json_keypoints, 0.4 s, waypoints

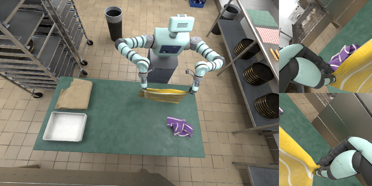R 589 -280 305, 0 0 -100, 100 3 0, 0, tips 12 32 105, 18 43 106, 4 42 106. L 608 83 304, -1 0 -100, -100 5 1, 0, tips 13 -32 105, 18 -43 106, 5 -42 105. Base. Camera 1022 -376 1147, -43 7 -90, 2 100 7
{"right": {"points": [589.0, -279.9, 424.8, 578.7, -279.9, 304.8, 598.7, -279.3, 304.7], "thumb": [12.3, 32.2, 105.5], "index": [17.8, 43.0, 105.7], "middle": [3.7, 41.5, 106.0]}, "left": {"points": [608.6, 83.4, 424.1, 597.9, 83.5, 304.2, 617.9, 82.4, 304.1], "thumb": [12.5, -32.5, 104.6], "index": [17.8, -42.8, 105.6], "middle": [4.8, -42.0, 105.5]}, "base": [0.0, 0.0, 0.000]}

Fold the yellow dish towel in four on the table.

{"right": {"points": [618.2, -282.7, 417.2, 607.9, -283.4, 297.3, 627.9, -282.8, 297.2], "thumb": [15.0, 55.9, 95.6], "index": [16.2, 27.1, 98.1], "middle": [4.0, 33.9, 101.6]}, "left": {"points": [637.4, 82.4, 416.7, 627.3, 83.2, 296.8, 647.4, 82.1, 296.7], "thumb": [15.0, -53.3, 95.9], "index": [16.2, -28.2, 98.8], "middle": [4.4, -35.6, 102.1]}, "base": [0.0, 0.3, 0.001]}
